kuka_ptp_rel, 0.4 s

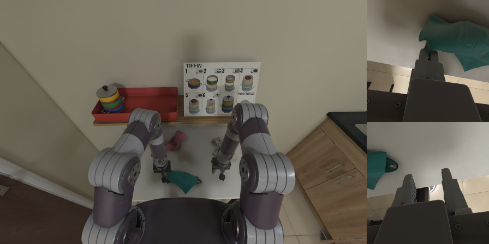R joints 3 34 38 107 38 0 -41, 348 -204 149, 0 0 -100, -1 -100 0, 40. L joints -14 40 40 101 -32 -1 50, 344 116 118, -1 0 -100, 7 -100 0, 2. Torso joints 825. Base. Head 0 48. Camera 21 -1 949, 67 0 -74, 0 -100 0

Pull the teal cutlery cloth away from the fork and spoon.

R: PTP_REL {A1 -0.01, A2 -0.13, A3 0.15, A4 -0.03, A5 0.00, A6 -0.01, A7 0.01}
L: PTP_REL {A1 1.64, A2 7.68, A3 -19.03, A4 9.54, A5 -1.21, A6 0.92, A7 -2.28}
L: GRIP(0.0)
